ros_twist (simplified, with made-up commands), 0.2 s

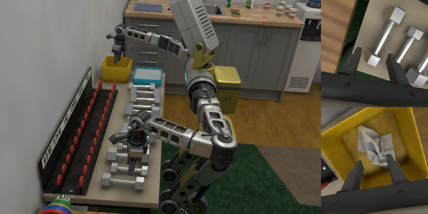R 509 -571 119, 13 -4 -99, -26 -97 0, 46. L 318 416 123, 16 2 -99, 16 -99 0, 50. Base. Camera 223 1333 942, 0 -86 -52, -100 -3 5

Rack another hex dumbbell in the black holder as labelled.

right_twist: {linear: {x: -0.064, y: 0.077, z: 0.128}, angular: {x: 0.07, y: -0.05, z: 0.06}}
right_gripper: {position: 0.046}
left_twist: {linear: {x: 0.063, y: -0.040, z: -0.049}, angular: {x: 0.01, y: -0.16, z: -0.48}}
left_gripper: {position: 0.041}
cmd_vel: {linear: {x: 0.000, y: 0.000}, angular: {z: 0.00}}
